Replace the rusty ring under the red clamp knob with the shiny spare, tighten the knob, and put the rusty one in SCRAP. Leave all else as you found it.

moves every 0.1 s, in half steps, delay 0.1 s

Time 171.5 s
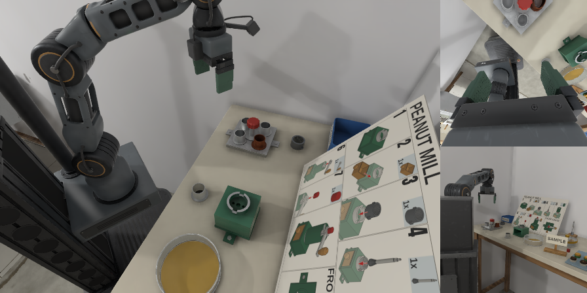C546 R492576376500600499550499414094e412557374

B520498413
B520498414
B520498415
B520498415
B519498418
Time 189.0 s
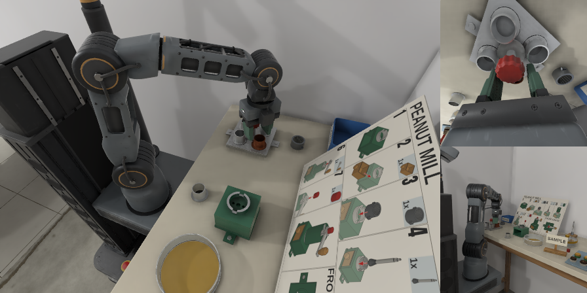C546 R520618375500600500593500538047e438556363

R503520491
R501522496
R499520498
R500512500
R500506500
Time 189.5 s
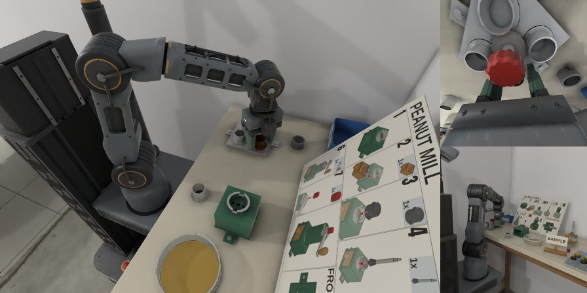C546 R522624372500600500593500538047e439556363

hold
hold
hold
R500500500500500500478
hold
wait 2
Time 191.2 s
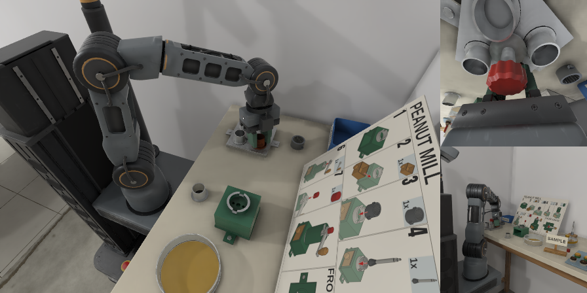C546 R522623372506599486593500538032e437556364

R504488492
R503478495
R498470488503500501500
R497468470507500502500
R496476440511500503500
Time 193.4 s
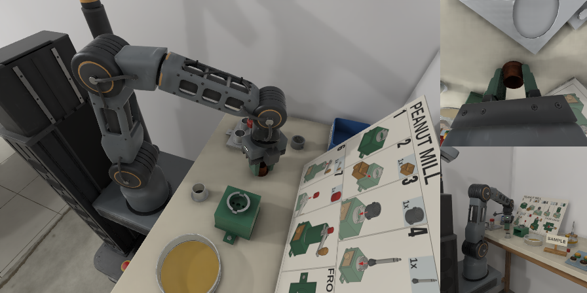C546 R521627350500600500593500538032e439556361

hold
hold
hold
hold
R500494500
R500486500
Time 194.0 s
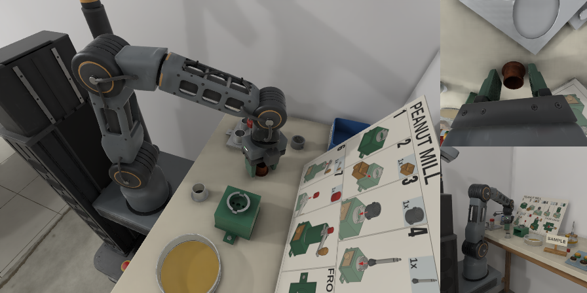C546 R521627350499600500593501538052e440556361

R500472500
R500456500
R490446495
R470442486
R441454475
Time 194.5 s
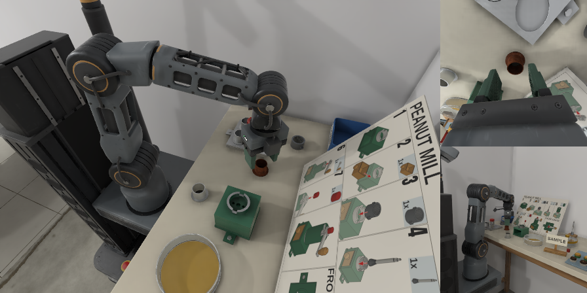C546 R519616350500600500593500538052e437556361

R414476460
R397496453500500500500
R392500453
R397500455
R407502460
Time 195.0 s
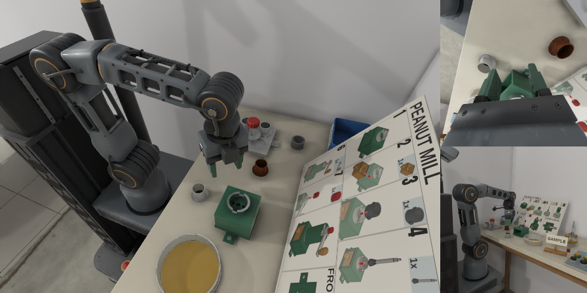C546 R491611337500600500593499538052e413558369

R427508469
R458516480
R482520489
R492516496
R497510499500500500500
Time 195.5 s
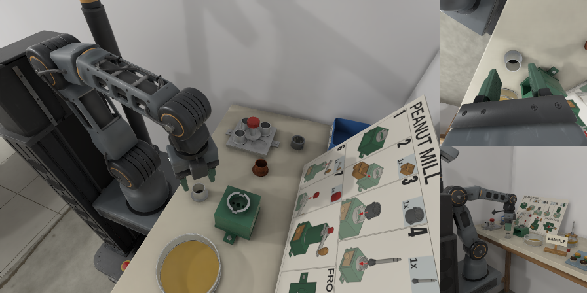C546 R480615332500600500593500538052e408560375

hold
hold
hold
R499518498
R499534498
R499540498
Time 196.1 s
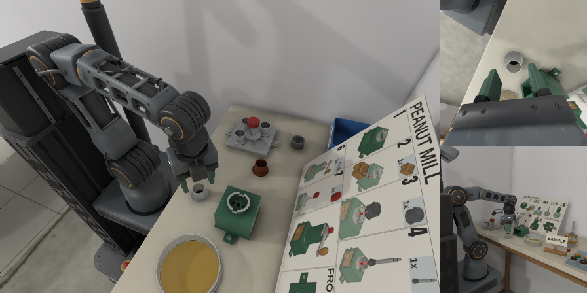C546 R480618332500600500593500538052e408560375

R500538500
R500532500
R500522500
R500512500
hold
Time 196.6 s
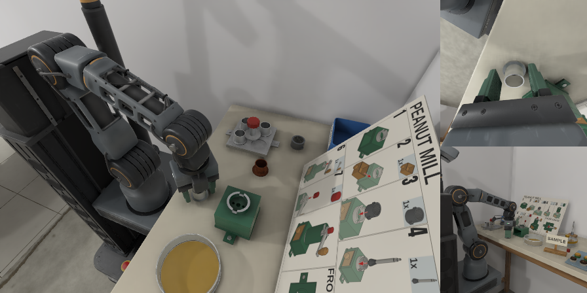C546 R480626332500600500593500538052e409559375

hold
R500500500500500500473
hold
hold
hold
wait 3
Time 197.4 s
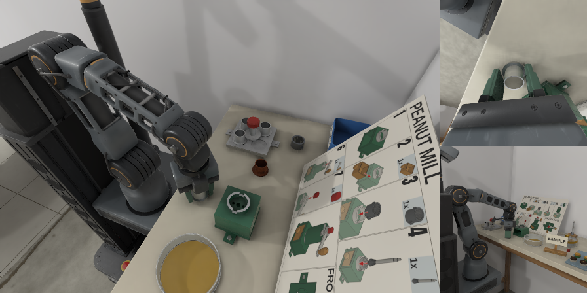C546 R480627332500600500593500538036e409559375

hold
R500498500
R500492500500500500493
R500482500500500500504
R500472500
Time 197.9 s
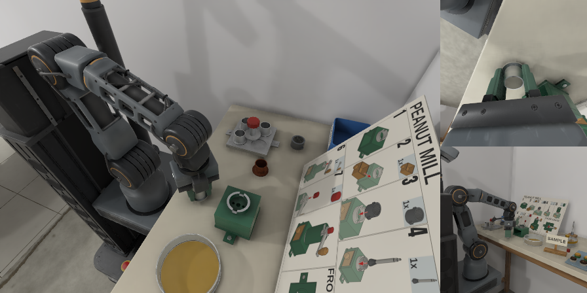C546 R480626332500600500593500538032e409559375

R503462501
R514454510
R529452524
R555470547
R578490567
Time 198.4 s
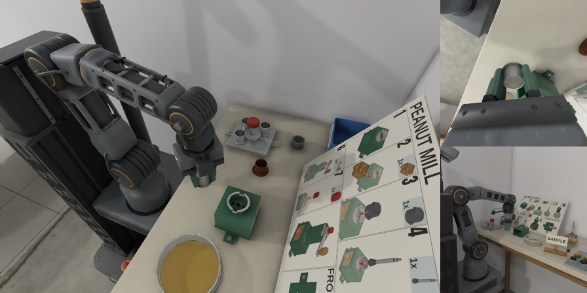C546 R487614338500600500593500538032e409559371

R588498577
R588500577
R588502577
R588502577
R582500572
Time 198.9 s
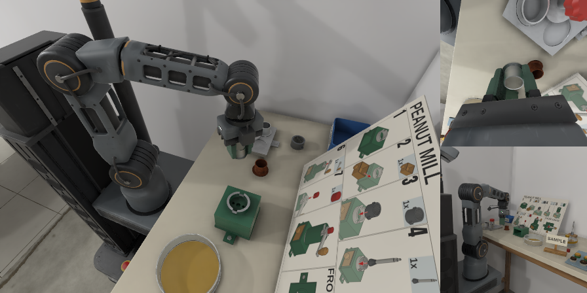C546 R508614357500600500593501538032e422556363

R573502565
R552512544
R531520526
R514522510
R503518501500500500500
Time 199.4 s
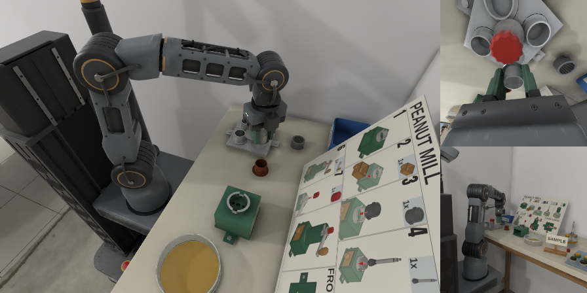C546 R523617370500600500593500538032e439556363

R499510498
hold
hold
hold
R498510501493500498500
R499518503486500494500
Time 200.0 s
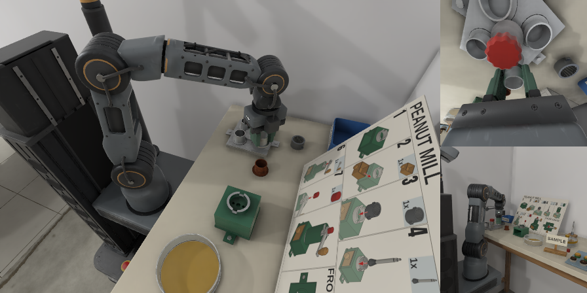C546 R523619369500600499593500538032e439556363

R499518503483500493500
R499514503483500493500
R499510504488500495500
R497506505495500497500
R497504505
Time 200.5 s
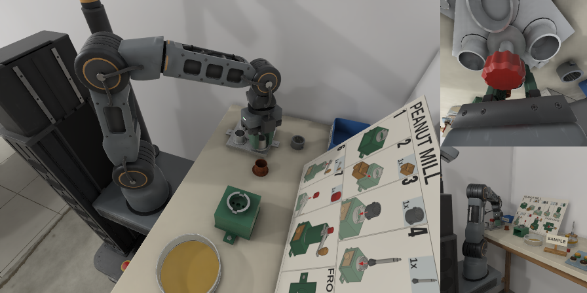C546 R522623370505599487593500538032e438556364

R498500507
R498502507503500501500
R497502505505500503500
R497502503510500505500
R499502503514500506500
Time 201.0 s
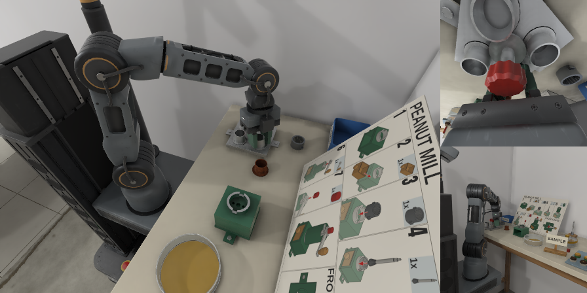C546 R522624372505599488593500538032e438556364

R500504500516500505500
R501504497514500506500
hold
R500502500503500501500
hold
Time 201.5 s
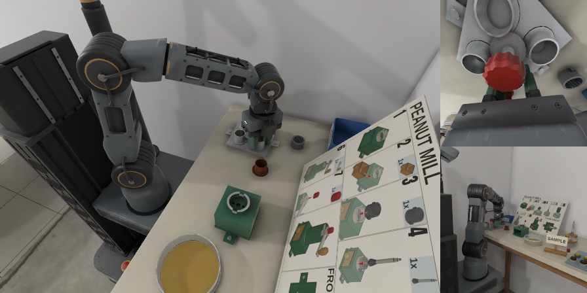C546 R522624372500600500593500538032e440556363

hold
R500502500500500500514
hold
hold
hold
hold
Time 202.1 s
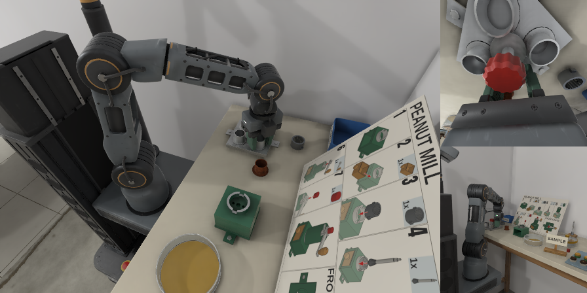C546 R522625372500600500593500538046e440556363

hold
R500498500
R500490500
R500482500
R500476500
R499470504
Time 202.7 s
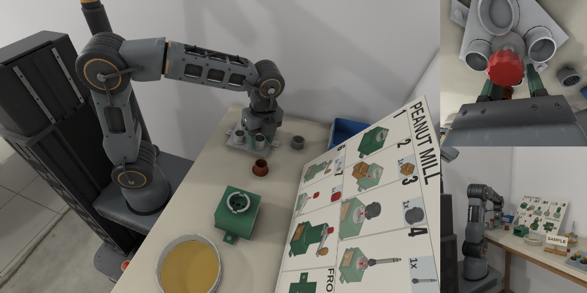C546 R522621372500600500593500538046e439556363

R494476514
R489486525
R487496531
R484502537
R486502530
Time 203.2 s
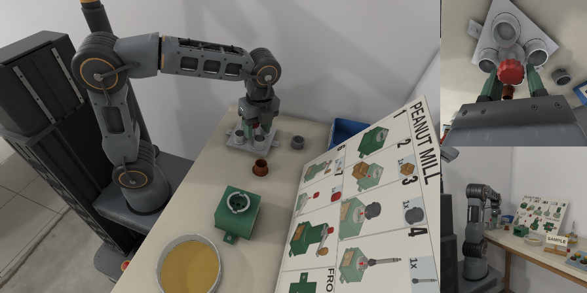C546 R519618378500600500593500538046e437556363

R492500520
R497500509
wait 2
R500500500500500500482
R500500500500502500500
R500500500500510500500
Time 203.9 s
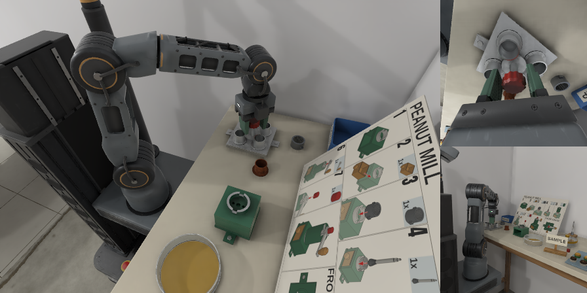C546 R518618382500600500593500538045e436556364

R500500500500524500500
R499500498500558500500
R499500498500592500500
R499500498499608503500
R499500498499612503500
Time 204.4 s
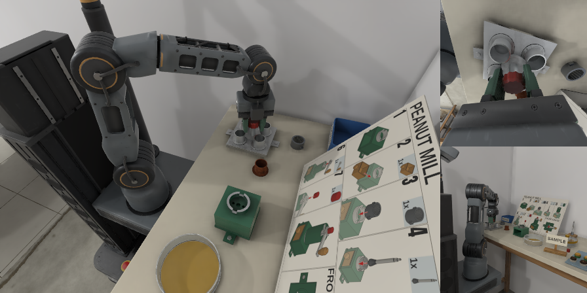C546 R518618382500600500600500496036e436556364

R499500498501610502500
R500500500501608502500
R500500500501610502500
R499500498501610502500
R499500498501610502500
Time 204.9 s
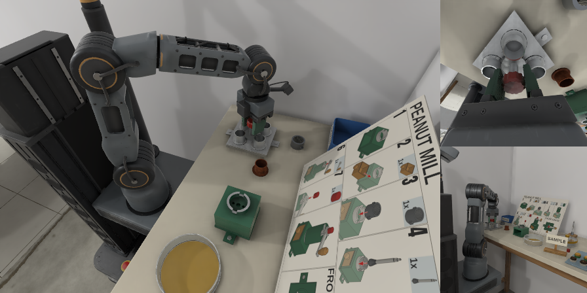C546 R518618382501600500537500407036e436556364

R499500498501610502500
R499500498501610502500
R499500498501612502500
R499500498501610502500
R499500498501610502500
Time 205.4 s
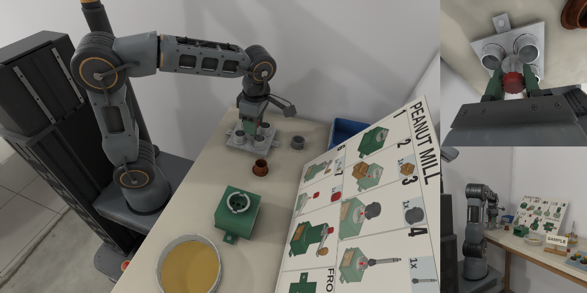C546 R518618382500600500446500416036e436556364

R499500498501610502500
R499500498500610500500
R499500498498610501500
R499500498499610503500
R499500498499610503500
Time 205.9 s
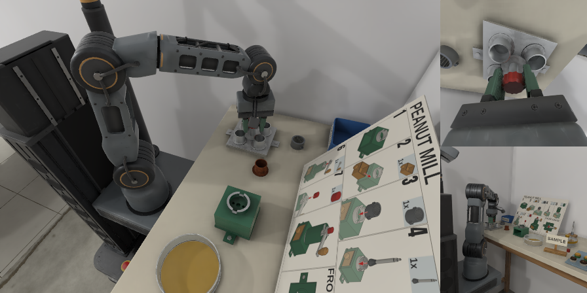C546 R518618382500600500400500505036e436556364

R499500498499610503500
R499500498501610502500
R499500498501604502500
R499500498501564502500
R499498498501522502500
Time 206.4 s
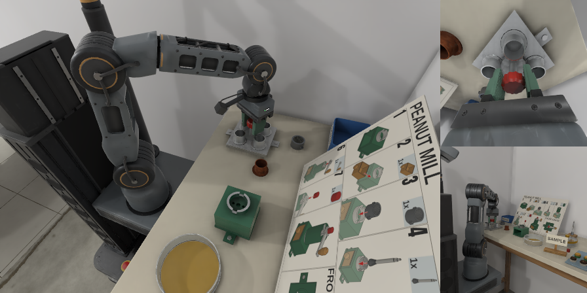C546 R518618382501600500452500588036e436556364

hold
hold
R499498498501498502510
hold
R499498498500490500500
R499498498500474500500
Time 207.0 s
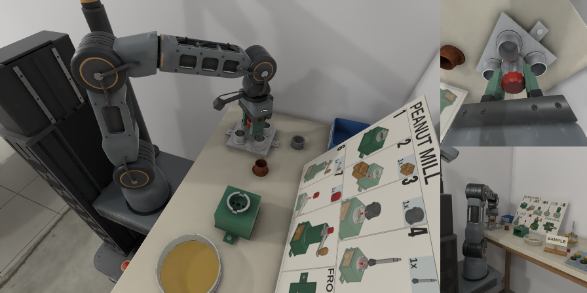C546 R518618382501600500459501591044e436556364

R500500500501436502500
R501502502503402501500
R500500500502386499500
R499500498500382500500
R500500500500382500500
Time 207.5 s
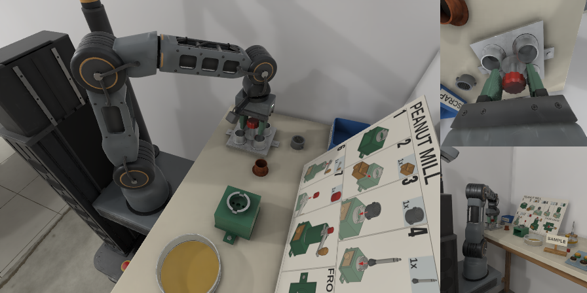C546 R518618382500600500403500526046e436556364

R501500502502384499500
R500500500502382499500
R499500498500382500500
R500500500500382500500
R500500500502382499500
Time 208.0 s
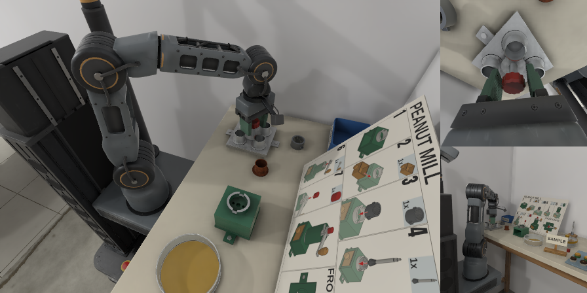C546 R518618382500600500434500425046e436556364

R500500500502382499500
R500500500499382498500
R500500500499382498500
R500500500500384500500
R500498500500384500500
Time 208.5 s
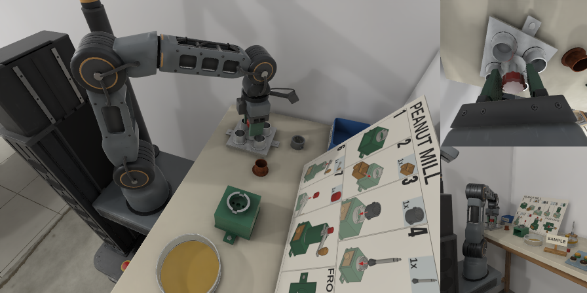C546 R518618382500600500529500404046e436556364

R500500500502382499500
R500500500502382499500
R500500500500382500500
R500500500500382500500
R500500500500380500500
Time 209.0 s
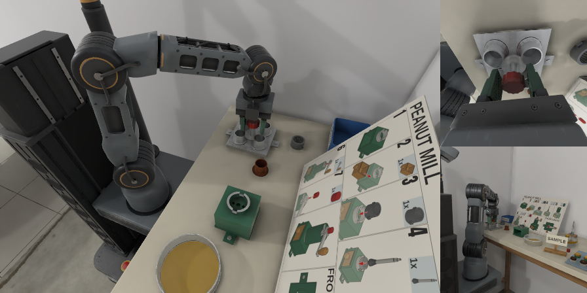C546 R518618382500600500599500484046e436556364

R499500498502382499500
R500500500502382499500
R500500500501382497500
R500500500499382498500
R499498498499382498500
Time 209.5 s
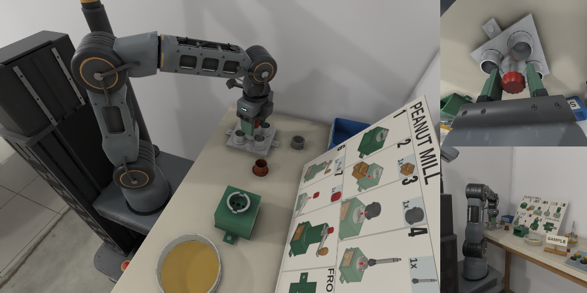C546 R518618382500600500557500582046e436556364

R500500500500390500500
R500500500500432500500
hold
hold
hold
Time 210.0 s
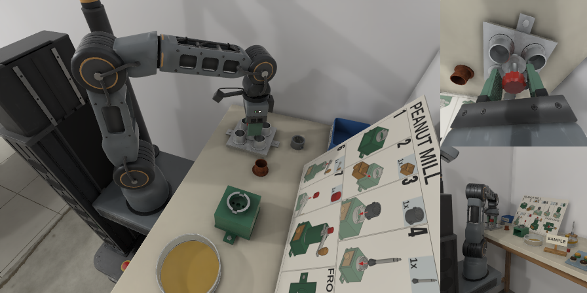C546 R518618382500600500497500600046e436556364

R500500500500500500482
R500500500500502500500
R500500500500510500500
R500500500500524500500
R500500500500562500500
R499500498500598500500
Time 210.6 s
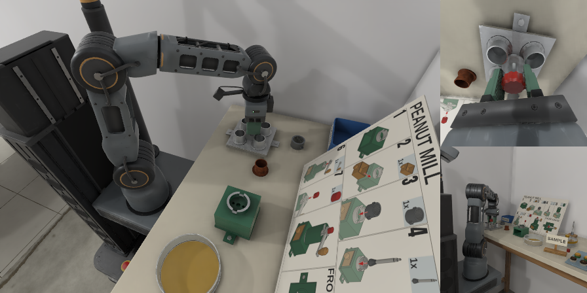C546 R518618382500600500521500598036e436556364

R499500498500616500500
R499500498501618502500
R499500498501618502500
R499500498500616500500
R499500498498618501500
